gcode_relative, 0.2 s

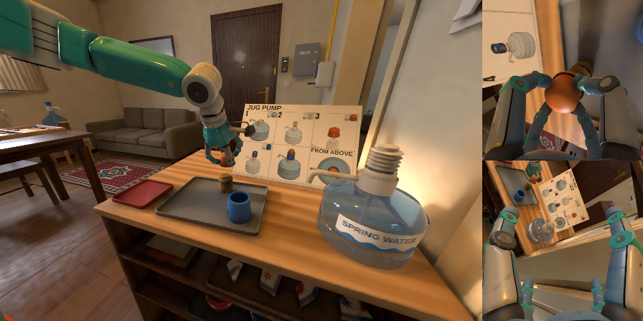R 252 -194 523, 63 60 -50, 73 -68 10, 126, tips 0 -73 123, 72 0 123, 0 72 123, -72 0 123. L 496 350 126, 44 11 -89, -45 -83 -32, 39, tips 0 26 123, 27 0 122, 0 -27 123, -26 0 123. Head 35 22. Camera 153 54 296, 76 54 -37, 58 -82 0

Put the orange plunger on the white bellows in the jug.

T2 G91 G1 X3.1 Y-25.2 Z34.1 A0.2 B1.3 C-4.9 S25.0
